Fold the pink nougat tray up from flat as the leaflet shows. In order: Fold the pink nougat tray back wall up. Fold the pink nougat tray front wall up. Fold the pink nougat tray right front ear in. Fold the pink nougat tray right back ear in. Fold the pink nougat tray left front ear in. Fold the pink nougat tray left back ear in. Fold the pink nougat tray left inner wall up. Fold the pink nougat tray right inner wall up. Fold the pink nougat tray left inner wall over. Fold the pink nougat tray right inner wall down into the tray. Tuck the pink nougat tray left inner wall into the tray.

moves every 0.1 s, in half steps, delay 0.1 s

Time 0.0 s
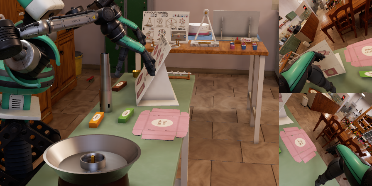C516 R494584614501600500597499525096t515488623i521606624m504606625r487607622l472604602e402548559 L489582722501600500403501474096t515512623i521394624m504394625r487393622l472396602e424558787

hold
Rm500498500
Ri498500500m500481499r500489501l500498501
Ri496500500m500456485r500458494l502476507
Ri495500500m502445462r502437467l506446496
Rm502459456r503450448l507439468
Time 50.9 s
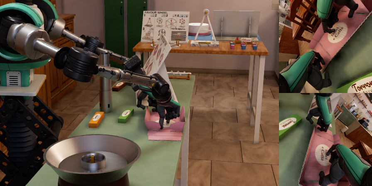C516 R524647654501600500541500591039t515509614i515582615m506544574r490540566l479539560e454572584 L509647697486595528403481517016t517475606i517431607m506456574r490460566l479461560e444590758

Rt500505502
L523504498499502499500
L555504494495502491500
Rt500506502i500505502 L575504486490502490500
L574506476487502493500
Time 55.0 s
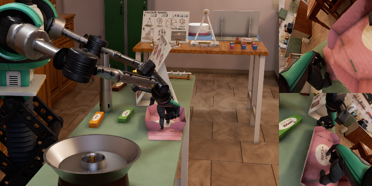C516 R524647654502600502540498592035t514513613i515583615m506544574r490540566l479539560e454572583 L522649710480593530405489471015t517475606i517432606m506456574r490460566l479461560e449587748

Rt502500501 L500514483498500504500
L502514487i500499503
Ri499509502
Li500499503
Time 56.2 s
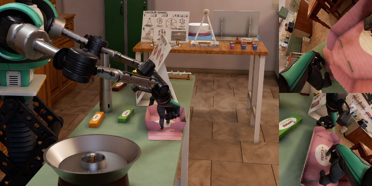C516 R525647654502600502540497592036t515512613i515582615m506544574r490540566l479539560e454573583 L522648708479593529405488470017t517475606i516429610m506456574r490460566l479461560e450587747

Ri499512502 L505476473497494503500i501503498
L505478468496494501500i501505497
Rt502499500 L504482460494500500500
Ri498513502 L504488458494506500500i502507497
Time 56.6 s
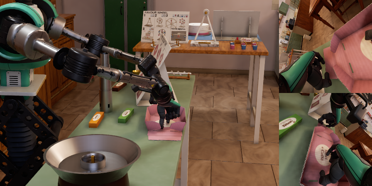C516 R525647654502600502540498591036t515512612i515582615m506544574r490540566l479539560e454573583 L521643705477593528407488464018t517475606i516427610m506456574r490460566l479461560e451585745

L502498465i502506497
Li501505499
Rt502499501i498513503
Rt502499501
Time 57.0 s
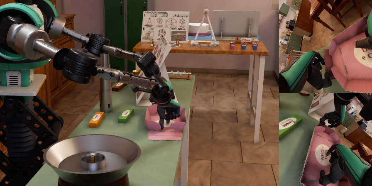C516 R524647654502600503540497592036t515513612i515583614m506544574r490540566l479539560e454573583 L522639700479594526406489466015t517475606i518433605m506456574r490460566l479461560e452585743

Ri498513503 L501510499498502504500i500501502
L501492501
R499532499t502497502i498515504 L503472503498504504500t499503500i499497502e505484514
R499514499t502496506i499515507 L507466499499512501500t499508501i499491501e505480517
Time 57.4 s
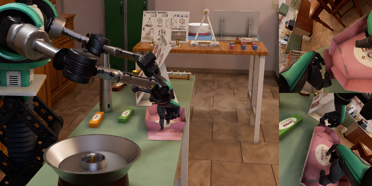C516 R524647654502600503540497592036t515512612i515583615m506544574r490540566l479539560e454573583 L521638700479594526406488467015t517475606i518434607m506456574r490460566l479461560e452584744

R497490497i499513508 L509472492499524499500i499491500
R499470496t500497504i500514505e503470492 L509478486499530499500t499505500
R500454494494504503500t499500501i501498498 L506478486500530497500
R500446492493516501500t499507493i501484488 L503474483499530496500t500500499
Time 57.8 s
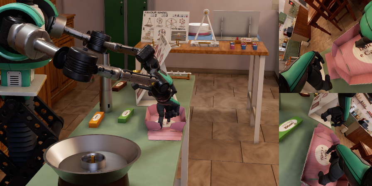C516 R524643654500600501540499592047t516508618i515596622m506544574r490540566l479539560e454568581 L523632698484595528402488483027t516482607i516424608m506456574r490460566l479461560e453581748

R496454487492528500500t500513488i501482486 L500474483499530496500
R492462480489536500500i502486489 L500478480494532500500
R492470469489540500500t501508495i501489496 L502484476491536503500
R491478462490540501500t501503498i500501500 L505490470489538503500
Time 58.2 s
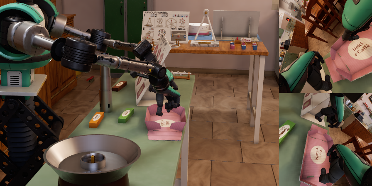C516 R523634651500600495555504583025t516520608i516577609m506544574r490540566l479539560e453562578 L523627695491595530401490503027t516482606i516424608m506456574r490460566l479461560e452580750

R490486457490538501500t501509498i500498498m500500498r500500499l500500498 L507498463489540503500
R488494453489538500500t500500501i500496500m501500500r500500501l500500499 L505506459489540503500
R488500453489538500500t500499501i501495500m500500501r500500501e486484483 L505512459489538503500
R488502456490538501500i500499500m500500501 L504516460489538503500e500502494
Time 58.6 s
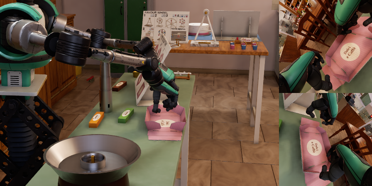C516 R521631641498599488577509564016t517526606i517572607m506544573r490540565l478539559e449557572 L525627688497597525406489532027t516482606i516424608m506456574r490460566l479461560e452580752

R488506456490538501500t501507498i501494498m500500498r500500498l501500499 L505522465489538503500e500502494
R488512456489538500500t500500499i500499500m501500500r499500500l500500501 L506526469489538503500
R490518454487540501500t500502499i500498500m500500501l500500501 L504534472490538504500
R490522457487538501500t500498501i500502501r500500501l500500501 L505534476489538503500
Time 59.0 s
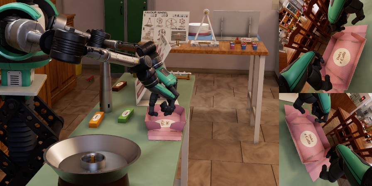C516 R519632632493598482591513539013t517527606i517567607m506544573r490540565l479539559e446555569 L526631680500598518419489557027t516482606i516424608m506456574r490460566l479461560e452581750

R491524459489538500500 L503538480489538503500
R491530464489538500500 L502540484489538503500
R491534467489538500500 L500542489489540503500
R494538473489538500500 L500542492489540503500
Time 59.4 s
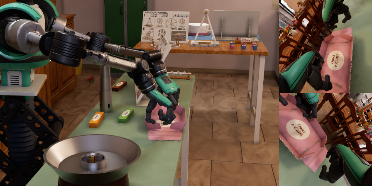C516 R517637623487597478598515511015t517526606i517568608m506544575r490540566l479539560e446557569 L527639675501599511438492578027t516482606i516424608m506456574r490460566l479461560e452584747

R496542476489538500500 L502540496489538503500
R498540486489538500500e526516533 L500534497489538503500
R497536491489538500500 L499526501490538501500
R500526497489538500500 L499522501493526501500
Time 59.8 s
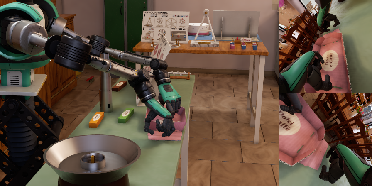C516 R515646618480595475597515482016t517526607i517569608m506544575r490540566l479539560e450561574 L527647673501600503463498593027t516482606i516424608m506456574r490460566l479461560e451587741

R500518500489536500500 L499524501
R500508506493524501500 L500524500
R500508511 L499530501
R502508514i499501501 L500532500t500501501
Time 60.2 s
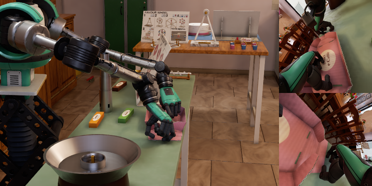C516 R515649618475593474590513457016t517526607i517569607m506544575r490540566l479539560e455564582 L527650673501600499473501596027t516482606i516424607m506456574r490460566l479461560e452587736

R504508516 Li500500501
Ri500500501
Ri500499501
Lt499501501i499499501
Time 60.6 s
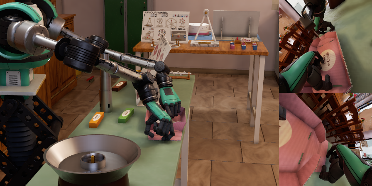C516 R515649619475593474589512456016t517525607i517570608m506544575r490540566l479539560e456565583 L527650673501600500473500596027t516482606i516424607m506456574r490460566l479461560e452586735

hold
Ri500498501
R505510509
R505508509 Lt499502501
R505500511i500498500
R505490514500494503500 Lt500502501i499498502
R507482516500498503500
R508476520501502501500
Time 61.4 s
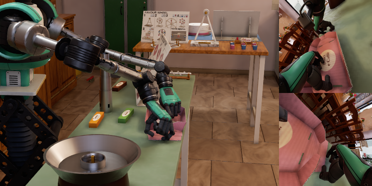C516 R515647620474593473589512457017t517525607i516571610m506544575r490540566l479539560e456564583 L527650673501600500473500596027t516483607i516425607m506456574r490460566l479461560e452586735

R509476527504506502500i501495497e510486510 Li499497501
R510478534506506500500i501494496
R510482540507500499500 Li499496501
R510486543507492499500i502493496
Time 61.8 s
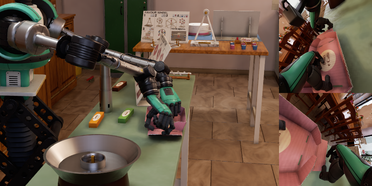C516 R515642622473593476586512451017t517525607i516572610m506544575r490540566l479539560e457562584 L527650673501600500473500596027t516483607i516425607m506456574r490460566l479461560e452587736

R508500534i501494498
L500534503t500501500
Li499497502
Ri500499502
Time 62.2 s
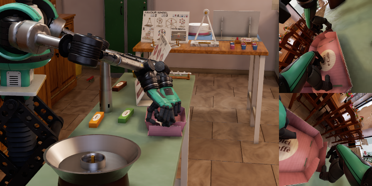C516 R516639628476594477588511454014t517525607i518565605m506544575r490540566l479539560e458561586 L527650673501600500473500596027t516482606i516423607m506456574r490460566l479461560e452587736

Ri500500503
Ri500501503 Li499498502
Ri499502504 Lt499502501
Ri499503504
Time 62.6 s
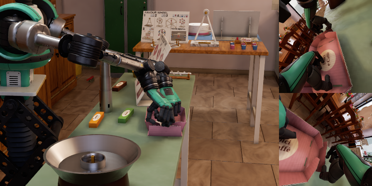C516 R516639628476594477588512454014t517526607i518565605m506544575r490540566l479539560e458561586 L527650673501600500473501596027t516482606i516423607m506456574r490460566l479461560e452587736

Ri499504504
hold
Ri499505504
hold
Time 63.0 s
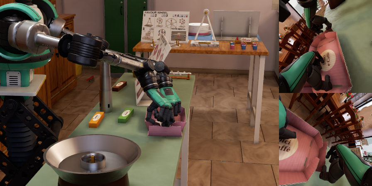C516 R516639628476594477588512454014t517526607i518566606m506544575r490540566l479539560e458561586 L527650673501600500473501596028t516482606i516423607m506456574r490460566l479461560e452587736

R503512483504490502500i499506504 Li499498502
R505508459507474499500 Lt499503501i499497502
R507508455507472499500i499506504 L499518501t499507504i498493505
R508504470506480500500i500503501 L499496501t498508505i498492506
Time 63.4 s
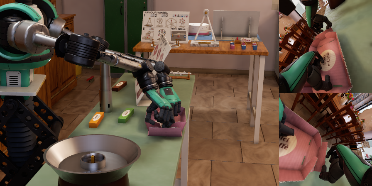C516 R516639624479595478591511461016t517526607i517569609m506544575r490540566l479539560e455561581 L527650673501600500473501596028t516482606i516424607m506456574r490460566l479461560e452587736

R507502487504490499500i500498498 L500472506t499509504i498491505
R504498493503494500500 L503452511t500505502i499494502e504480527
R502498493503494500500 L500440511504492499500t502492497i502508496
R502500490501492499500i501499499 L498444510511480497500t502485496i502514495
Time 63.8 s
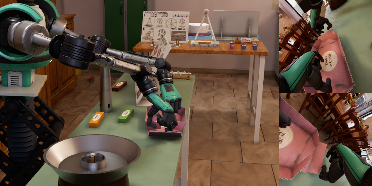C516 R518640620481596478595512471016t517525607i517570609m506544575r490540566l479539560e451560576 L527645674500600500473500596040t515491611i514415613m506456574r490460566l479461560e452586740

R500506489501492499500 L497450514513470496500i502513496
R503506489501494499500i500499499 L498454521514468495500i501505499
R504506490503494500500 L499460537514468495500t500494497i501505497m500500498r500500498l500500499
R503508492503494500500 L499468545514468495500t500503500i500502500m500500501r500500499l500500499
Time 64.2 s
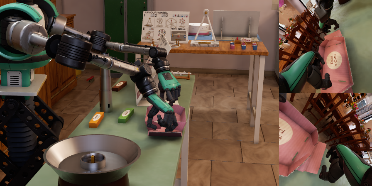C516 R518640618483596479596512476016t517526607i517569608m506544575r490540566l479539560e450560574 L527634677503600508456494589019t517477607i517430608m506456574r490460566l479461560e452581749

R500508494501494499500 L497478552514468495500t500501500m500500501r500500501l501500500
R500508494501492499500 L497486552516468496500t500501500i500502500m500500501r500500501l501500500
R502510496501492499500 L499496554516468496500t501492498i502508497m500500497r500499498l500499498
R502512496503494500500 L499506554516468493500t500499500i500501500m500500499r500500499l499500500
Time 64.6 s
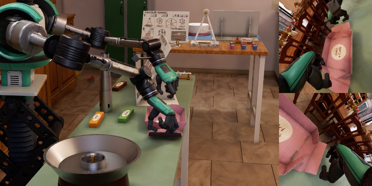C516 R519642616485597479598511482016t517526607i517569607m506544575r490540566l479539560e448560572 L527628689503598520434487574016t517476606i517433607m506457574r490460566l479461559e450578758

R500512497503494500500 L497514555516468493500t500500501i499497501m500500501r500500501l500500501
R500510497501494499500 L499520554516468493500e491496520
R500510497501494499500 L497526549514468492500m500500501r500500501
R500510497501494499500 L499532545514468492500
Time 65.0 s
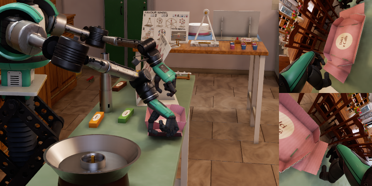C516 R519644616486597480598511486016t517526607i517569607m506544575r490540566l479539560e447561571 L526631700502595530419484557015t517474607i517432607m506457574r490460566l479461560e449578762

R500512497503494500500 L499540540513470493500
R499512499503492500500 L499546534509468495500
R499510499503492500500 L499550525502468493500
R499508499501494499500 L500552520497468494500
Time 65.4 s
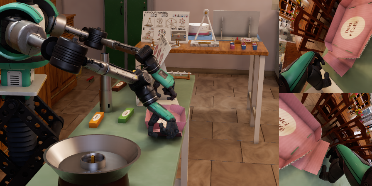C516 R519647615487597481599511491016t517526607i517569607m506544575r490540566l479539560e446562570 L526638709499593538408485536015t517474607i517431608m506457574r490460566l479461560e447580762

R499508499501494499500 L500544511494468494500
R500506500501494499500 L500534506493468496500
R500502508507496499500e497496497 L499518493492476497500
R501496521513498499500 L499504479489490500500
